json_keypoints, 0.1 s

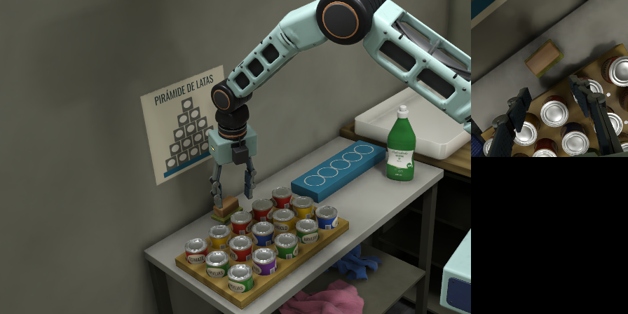R 650 22 88, 16 -7 -98, -45 -89 -1, 66. Camera -126 871 795, 59 -66 -47, -78 -62 -9
{"arm": {"points": [630.1, 30.8, 206.4, 669.2, 60.6, 88.7, 630.4, -16.6, 88.0]}}

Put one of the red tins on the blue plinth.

{"arm": {"points": [619.6, 39.8, 210.8, 656.2, 66.9, 91.7, 601.1, 0.5, 90.9]}}
